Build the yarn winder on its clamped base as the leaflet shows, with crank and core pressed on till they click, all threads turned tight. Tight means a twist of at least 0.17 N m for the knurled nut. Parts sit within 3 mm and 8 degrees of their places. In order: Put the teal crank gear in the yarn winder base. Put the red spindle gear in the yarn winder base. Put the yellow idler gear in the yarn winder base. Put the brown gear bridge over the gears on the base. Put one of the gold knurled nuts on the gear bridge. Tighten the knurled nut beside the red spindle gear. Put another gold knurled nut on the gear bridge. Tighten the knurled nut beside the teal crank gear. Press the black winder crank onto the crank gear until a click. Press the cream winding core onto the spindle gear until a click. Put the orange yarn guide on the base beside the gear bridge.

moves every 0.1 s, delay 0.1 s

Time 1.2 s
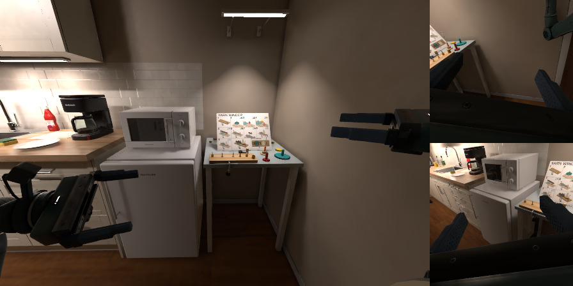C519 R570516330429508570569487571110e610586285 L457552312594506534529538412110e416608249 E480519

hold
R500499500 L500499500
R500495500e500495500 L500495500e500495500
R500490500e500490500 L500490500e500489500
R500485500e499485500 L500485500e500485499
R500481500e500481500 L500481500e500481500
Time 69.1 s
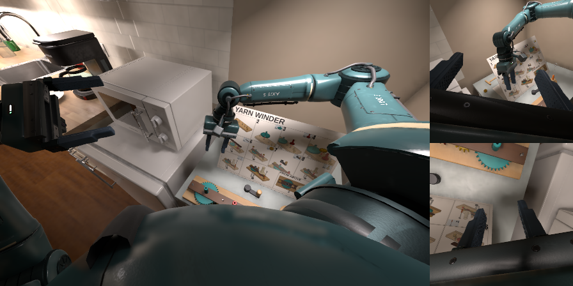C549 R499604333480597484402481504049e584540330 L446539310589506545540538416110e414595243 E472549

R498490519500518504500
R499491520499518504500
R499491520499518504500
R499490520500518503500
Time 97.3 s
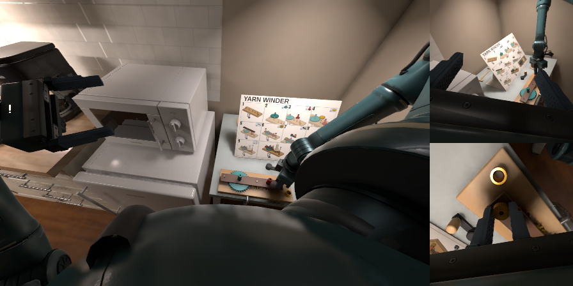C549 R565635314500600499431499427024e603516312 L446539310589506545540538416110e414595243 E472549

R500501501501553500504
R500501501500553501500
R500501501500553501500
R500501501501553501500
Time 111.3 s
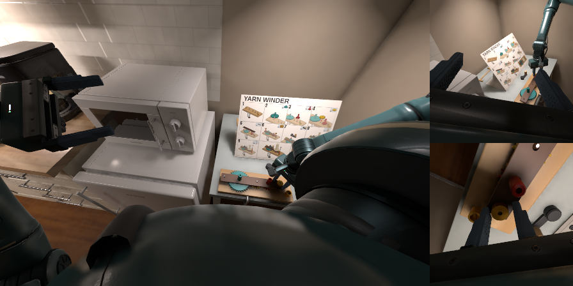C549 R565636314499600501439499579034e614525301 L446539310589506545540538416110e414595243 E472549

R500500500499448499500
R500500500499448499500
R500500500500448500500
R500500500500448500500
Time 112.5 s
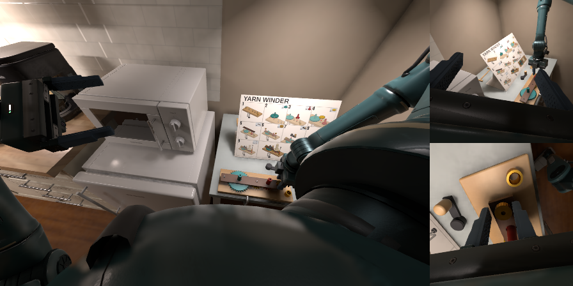C549 R565636315501600500485500401034e600514315 L446539310589506545540538416110e413595244 E472549

R499500499500471500485e469490518
R501500499500486500500
R501500500500499500500
R501500502500511500500
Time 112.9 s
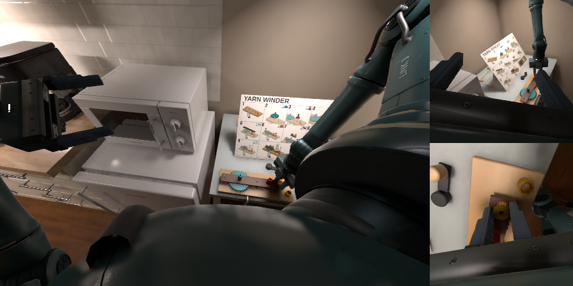C549 R565636314500600499530499405024e586509324 L446539310589506545540538416110e414595244 E472549

R501500502500522500500
R501500502501536500493
R501500502501547500504
R501500502501552500500
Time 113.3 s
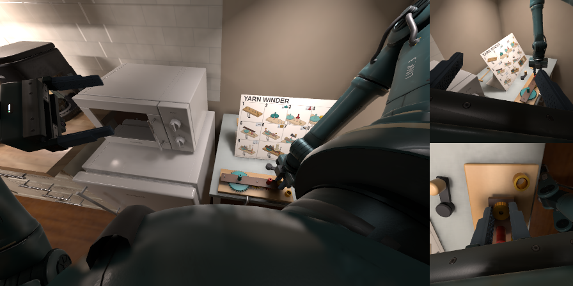C549 R565636314500600499501499400024e590510322 L446539310589506545540538416110e414595244 E472549

R501500502501553500500
R500500502500554500504
R500501502501554500500
R500501502501554500500
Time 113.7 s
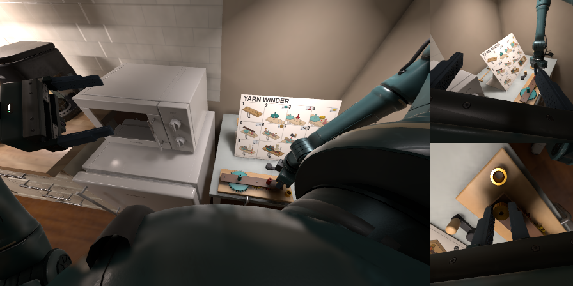C549 R565636314500600499431499427023e603516313 L446539310589506545540538416110e413595244 E472549

R500501502501553501500
R500501502501553501500
R500501502500553501500
R500501502500553501500
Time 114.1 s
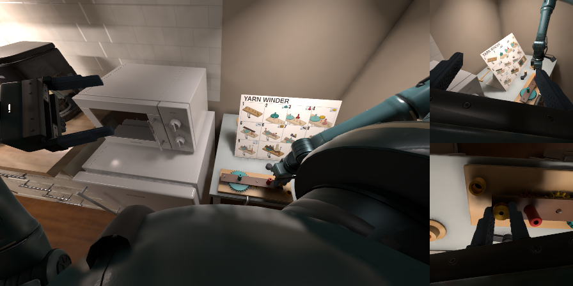C549 R565636314500600500400500496023e610521306 L446539310589506545540538416110e414595244 E472549

R500501502501554501500
R500501502501553500500
R500501502501553501500
R500501502501553501500
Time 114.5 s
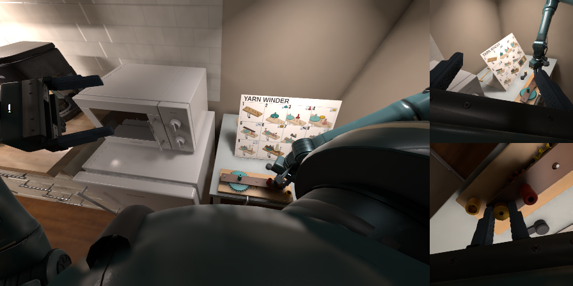C549 R565636314500600500426500567023e613523303 L446539310589506545540538416110e414595244 E472549

R500501502501553500500
R500501502501554500500
R500501502501553501500
R500501502501553501500
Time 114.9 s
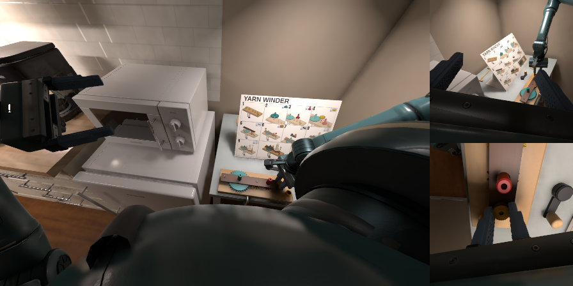C549 R565636314500600500495500600023e614525301 L446539310589506545540538416110e414595244 E472549

R500501502501554500500
R500501502501553500500
R500501502501553500500
R500501502501553500500
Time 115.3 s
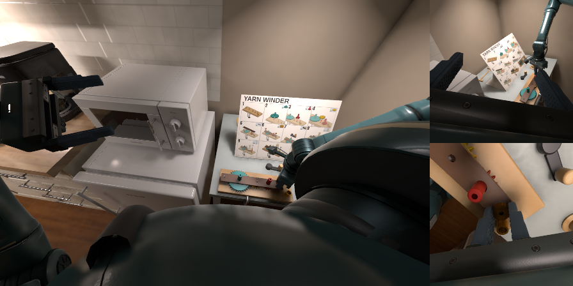C549 R565636314500600500566500575023e615526300 L446539310589506545540538416110e414595244 E472549

R500501502501553501500
R500501502501553501500
R500501502501553500500
R500501502500553500500
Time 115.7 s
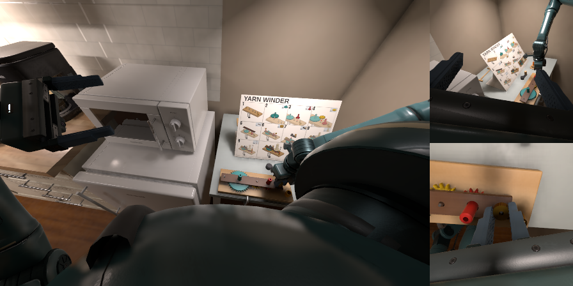C549 R565636314500600500600500507023e616527300 L446539310589506545540538416110e414595244 E472549

R500501502500554500500
R500501502501553500500
R500501502501553500500
R500501502501553501500
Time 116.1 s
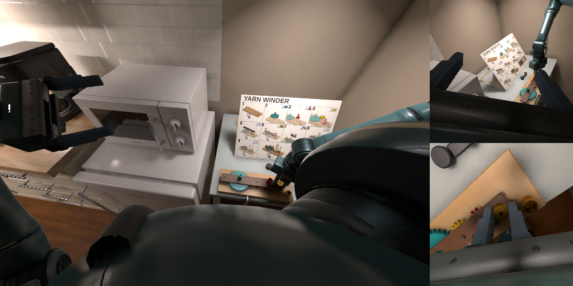C549 R565636314501600499576499435023e616528299 L446539310589506545540538416110e414595244 E472549

R500501502501551501500
R500501502500543500500
R500501502500531500500
R500501502501518500500
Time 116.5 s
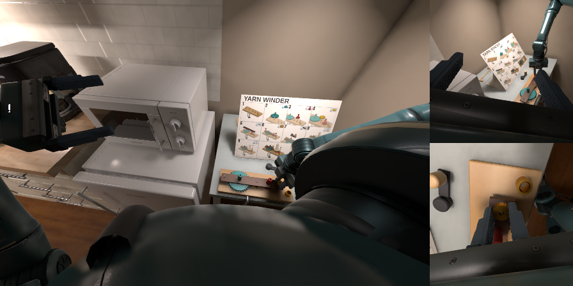C549 R565636314500600499516499401023e616528299 L446539310589506545540538416110e414595244 E472549

R500500500500492500500
hold
hold
hold
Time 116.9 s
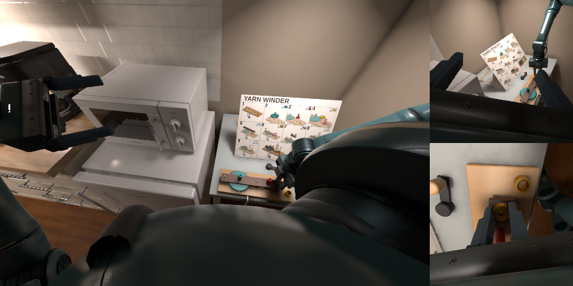C549 R565636314500600499513499401023e616528298 L446539310589506545540538416110e414595243 E472549

hold
R500500500500502500490
R500500500500504500500
R500500500500506500500
R499500500500506500500
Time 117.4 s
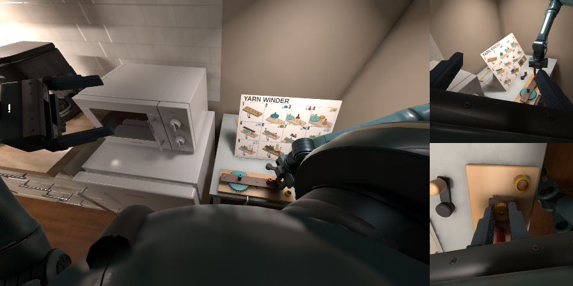C549 R565636314500600499511499401022e616528298 L446539310589506545540538416110e414595244 E472549

R499500500500505500500
hold
R500500500500503500500
R500500500500503500500
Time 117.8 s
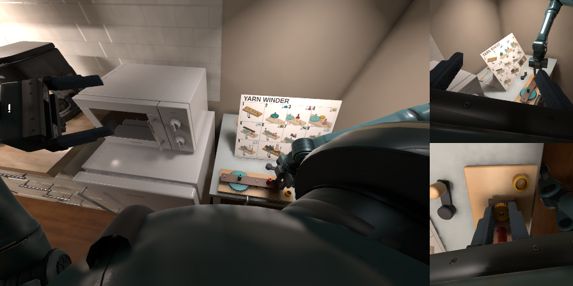C549 R565636314501600499506499400022e616528298 L446539310589506545540538416110e413595244 E472549

R500500500500503500500
R500500500500503500500
R499500500500503500500
R499500500500503500500
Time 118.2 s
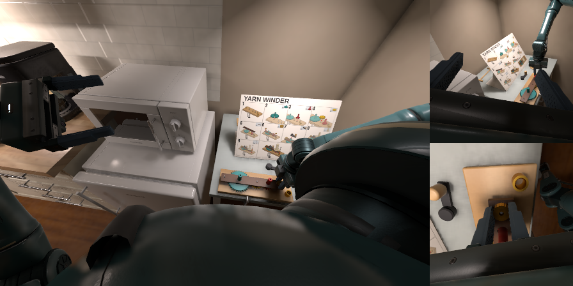C549 R565636314501600499503499400022e616528298 L446539310589506545540538416110e413595244 E472549

R499500500500503500500
R500500500500503501500
R500500500500503501500
R500500500500503500500
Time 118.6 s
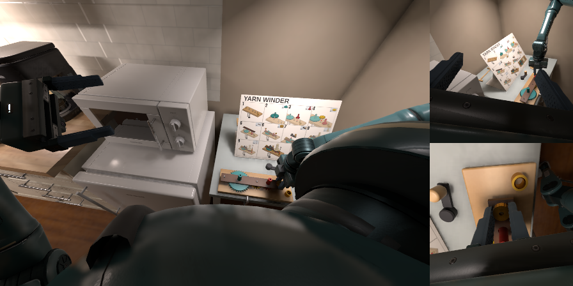C549 R565636314500600499501499400022e616528298 L446539310589506545540538416110e414595244 E472549

R500500500500503500500
R499500500500503500500
R500500500500503500500
R500500500500503500500
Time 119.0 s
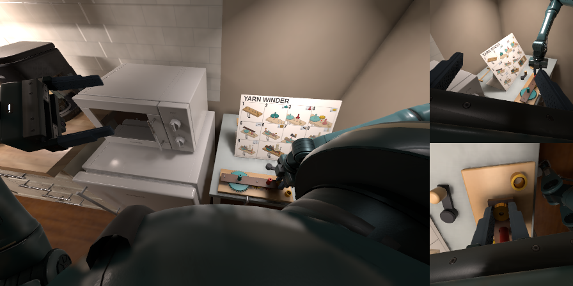C549 R565636314500600499498499400022e616528298 L446539310589506545540538416110e413595244 E472549

R500500500500503500500
R500500500500503500500
R500500500500503500500
R500500500500503500500
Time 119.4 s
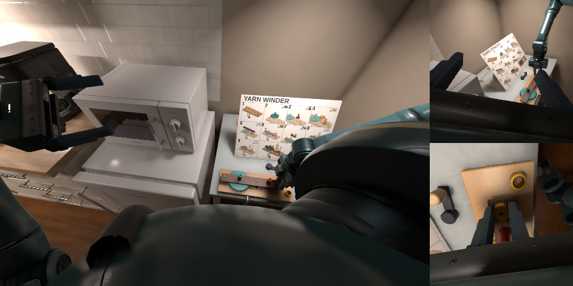C549 R565636314500600499496499400022e617528298 L446539310589506545540538416110e413595244 E472549

R500500500500503500500
R500500500500503500500
R500500500500503500500
R500500500500500500500
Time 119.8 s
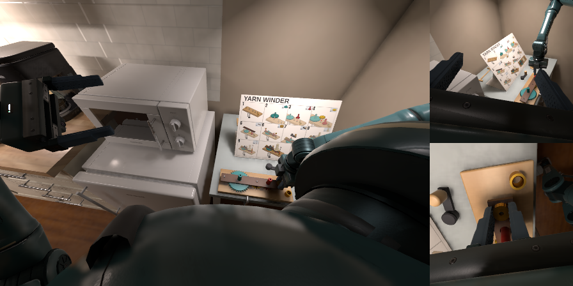C549 R565636314500600499493499400022e617528298 L446539310589506545540538416110e414595244 E472549

hold
hold
hold
hold
R500500500500500500514
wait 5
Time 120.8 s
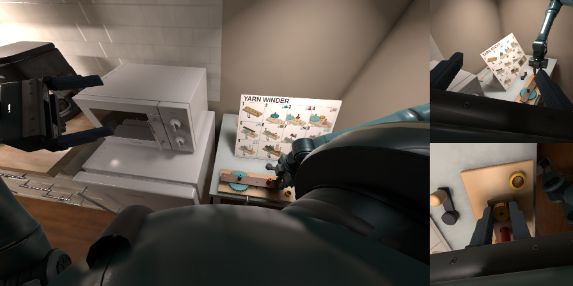C549 R565636314500600499494499400029e617528298 L446539310589506545540538416110e414595244 E472549

hold
hold
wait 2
R500496500500496500500
R500491500500492500500
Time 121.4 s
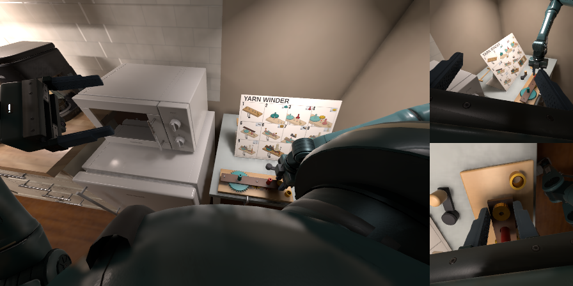C549 R565636314500600499494499400036e617528298 L446539310589506545540538416110e414595244 E472549

R500487500500489500500
R500485500500488500513
R500484500500487500500
R500484500500486500500
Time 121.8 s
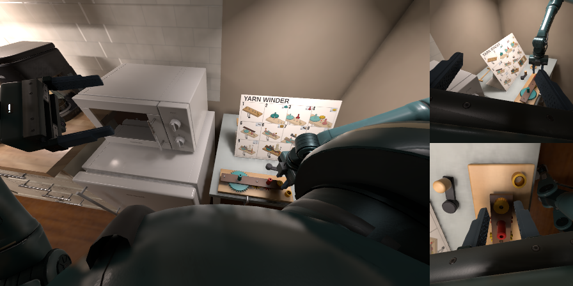C549 R565630314500600499511499401043e616523297 L446539310589506545540538416110e414595244 E472549

R500484501500486500500
R499484500500487500500
R500487500500490500500
R500491500500493500500
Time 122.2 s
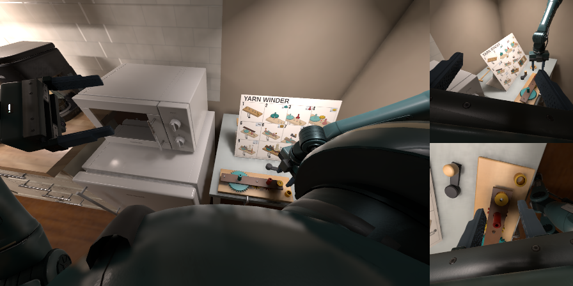C549 R565623314500600499531499405049e616516295 L446539310589506545540538416110e414595244 E472549

R500496500500496500500
hold
hold
hold
R503501500499502499500
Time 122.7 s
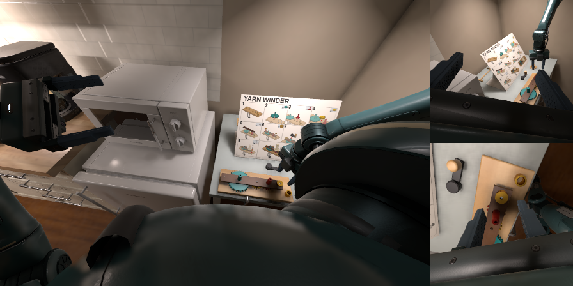C549 R565621314500600499535499407049e615514294 L446539310589506545540538416110e414595244 E472549

R512502500497505497500
R523503499495509494500
R535504497493515491500
R545502496491520488500e495489502
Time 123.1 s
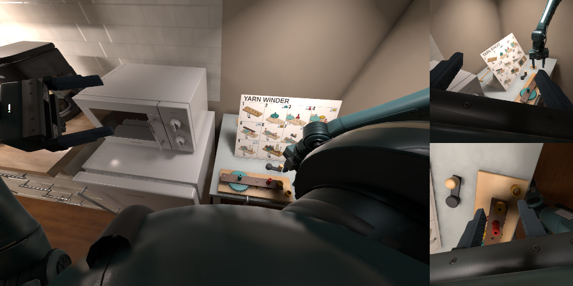C549 R572622314507600494526492404049e615513294 L446539310589506545540538416110e414595244 E472549

R553499495489524486500e493487504
R557494493488528485500e493486503
R558488492489532484500e492486503
R556482492490534484500e491485503
